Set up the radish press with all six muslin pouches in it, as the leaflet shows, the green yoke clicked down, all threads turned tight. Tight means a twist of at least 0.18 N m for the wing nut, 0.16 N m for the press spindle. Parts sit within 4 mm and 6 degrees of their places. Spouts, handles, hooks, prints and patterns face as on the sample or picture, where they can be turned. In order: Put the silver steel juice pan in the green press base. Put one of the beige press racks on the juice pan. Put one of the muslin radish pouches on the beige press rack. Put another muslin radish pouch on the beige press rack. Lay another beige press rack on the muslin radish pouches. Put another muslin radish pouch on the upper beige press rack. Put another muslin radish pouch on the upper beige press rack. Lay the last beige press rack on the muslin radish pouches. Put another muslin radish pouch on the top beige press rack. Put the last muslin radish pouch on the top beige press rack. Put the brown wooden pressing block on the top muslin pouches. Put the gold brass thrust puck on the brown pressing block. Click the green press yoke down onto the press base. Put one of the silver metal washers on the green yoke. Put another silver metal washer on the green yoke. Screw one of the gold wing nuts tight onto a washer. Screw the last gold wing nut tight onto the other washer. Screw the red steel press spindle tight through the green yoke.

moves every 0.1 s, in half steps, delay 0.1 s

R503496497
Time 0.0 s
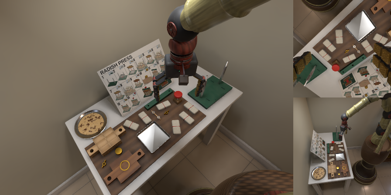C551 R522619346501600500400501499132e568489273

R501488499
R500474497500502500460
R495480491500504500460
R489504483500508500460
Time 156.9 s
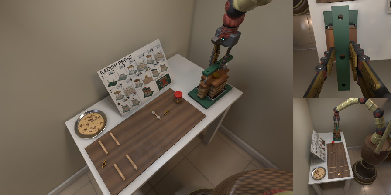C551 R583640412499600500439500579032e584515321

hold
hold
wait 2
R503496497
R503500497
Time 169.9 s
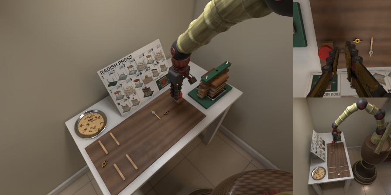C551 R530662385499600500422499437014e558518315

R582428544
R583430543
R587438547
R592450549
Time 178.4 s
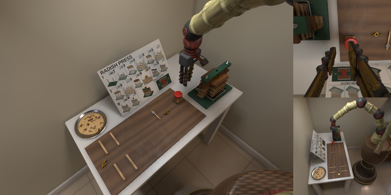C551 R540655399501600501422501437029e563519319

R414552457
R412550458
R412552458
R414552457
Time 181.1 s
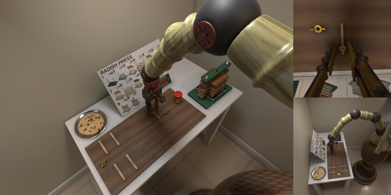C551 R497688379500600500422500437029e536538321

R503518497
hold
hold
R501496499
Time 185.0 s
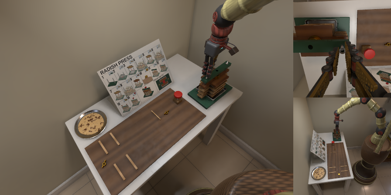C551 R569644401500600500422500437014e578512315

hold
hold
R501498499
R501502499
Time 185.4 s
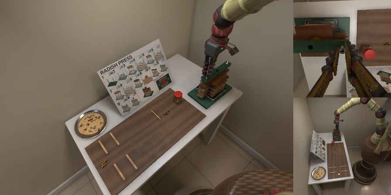C551 R569643401500600500422500437014e578512315

R501502499
R501502499
hold
R501500499
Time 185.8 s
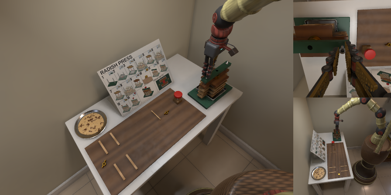C551 R569644401500600500422500437014e578513316

hold
hold
hold
R503496497
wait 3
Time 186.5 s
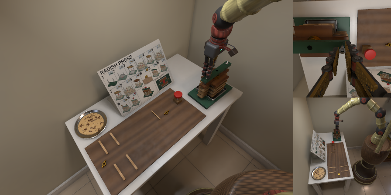C551 R569645401500600500422500437014e578513316

hold
R501498499
hold
R501498499
R501498499
R503500497
R503500497
R503500497
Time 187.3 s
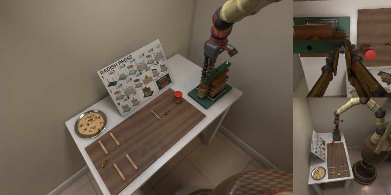C551 R569645401500600500422500437014e578513316

hold
R501500499
R501500499
R501504499
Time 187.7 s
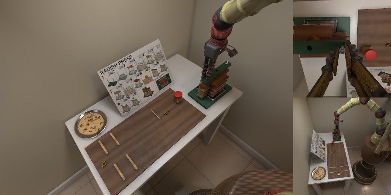C551 R569646401500600500422500437014e578513317

R503506497
R503508497
R503506497
R501506499
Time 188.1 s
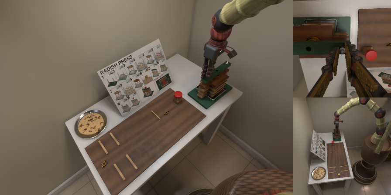C551 R569648401500600500422500437014e578514317

R501504499
R501502499
hold
R501496499
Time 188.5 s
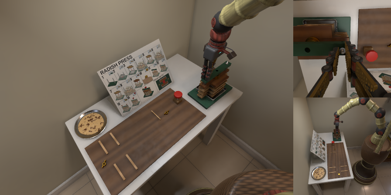C551 R569649401500600500422500437014e578515318

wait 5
R503496497500500500510
hold
hold
hold
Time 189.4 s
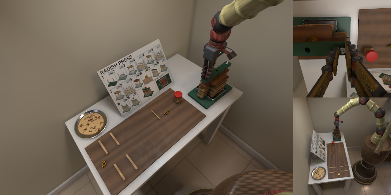C551 R569649401500600500422500437015e578515318

hold
hold
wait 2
R499478496503498500500
R493462493503496500507
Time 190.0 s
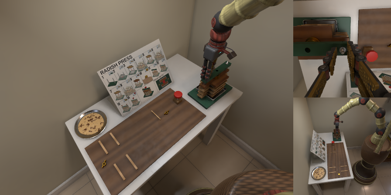C551 R569649401500600500422500437024e578515318

R475456479500490500500
R455468463500484500500
R430488451500476500500
R416504442500470500500
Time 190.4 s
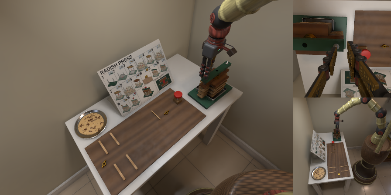C551 R564642398500600501427501432026e576510313

R409518434499464501500
R409522434499462501500
R411524433500458500500
R412526434500456500500
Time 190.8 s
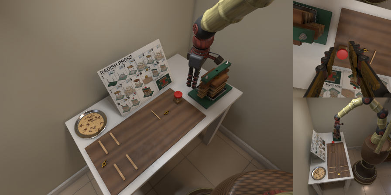C551 R546645386500600501445501417031e568508307

R411526433499454501500
R410526436499452501500
R410526436500450503500
R410526436500448503500
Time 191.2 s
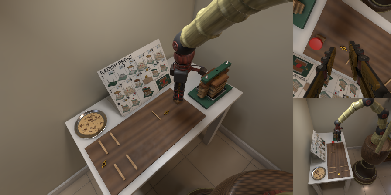C551 R527651372501600501474501403031e559509303

R411524433500446503500
R409524434499446501500
R409526434500446500500
R409526437500446500500
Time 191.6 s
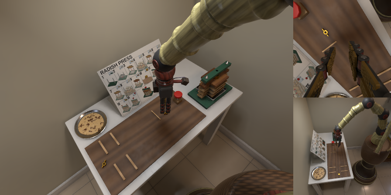C551 R509657359500600501511501401031e549511299

R412526434500446503500
R410524436500446503500
R409524434500448503500
R409526434499448501500
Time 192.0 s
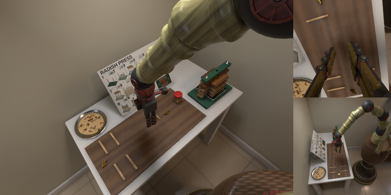C551 R490663346500600501548501412031e538515295

R410526436499450501500
R410526436499452501500
R410524436500454503500
R408524436500456503500
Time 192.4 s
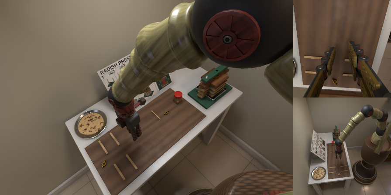C551 R471669333501600501575500434031e526520291

R408524436500460503500
R410526436499464501500
R416524439499468501500
R422522442500472503500
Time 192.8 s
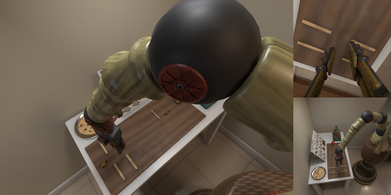C551 R452675320501600501591500459031e514528285

R434516452500478503500
R453512464500486503500
R470504479500492503500
R484502485
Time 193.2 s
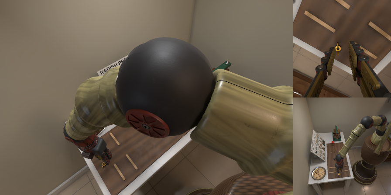C551 R438680310500600501597500474031e506534280

R492498494
R499498496
hold
hold
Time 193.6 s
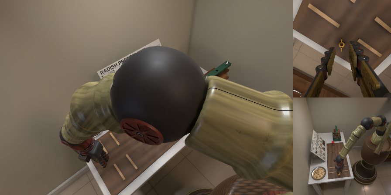C551 R436680309499600501597501476031e504535280

R503512500
R503526500
R501536499500498500500
R499532499500498500500
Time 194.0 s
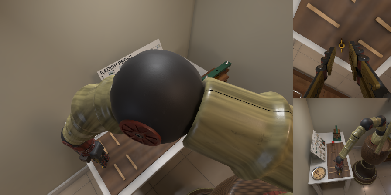C551 R436683309500600500597501476031e503537280

R501530499
R504526499
R504520499
R503514497
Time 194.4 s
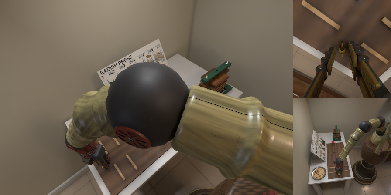C551 R435690309500600500597500476031e501542281

hold
R501498499
R501496499500500500469
hold
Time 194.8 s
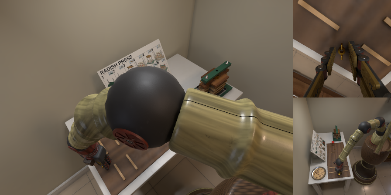C551 R436693309500600500597500476031e500544281

hold
hold
hold
hold
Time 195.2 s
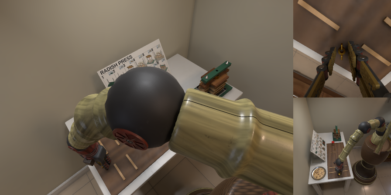C551 R435693309500600500597500476025e500544281

hold
hold
hold
hold
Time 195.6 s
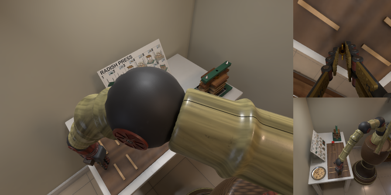C551 R435693309500600500597500476015e500544281

hold
hold
hold
hold
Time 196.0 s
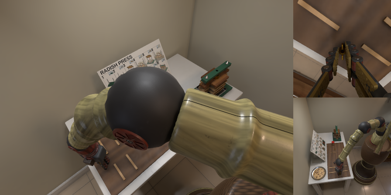C551 R435693309500600500597500476014e500544281

R504480499
R510462505501502501500
R532446520501508501500
R558444536500512500500
R579448553500516500500
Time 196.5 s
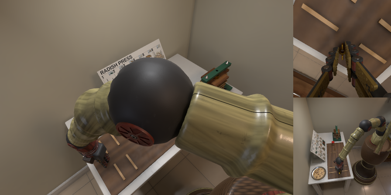C551 R438687310499600501597501474014e504539281

R590458561499518499500
R595464565499522499500
R595466565500524497500
R595464565501526499500
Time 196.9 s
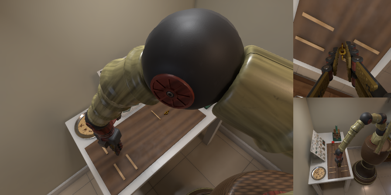C551 R455678322499600500593501462014e515529287

R597464563501526499500
R598462565501528499500
R597464566500528497500
R595464565500530497500
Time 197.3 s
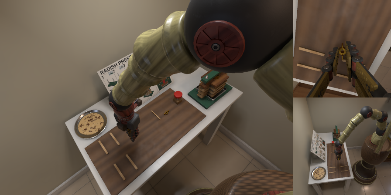C551 R474672336498600500584501446014e528521293

R595464565500532497500
R595464565501532499500
R597464566501534499500
R598464565501534499500
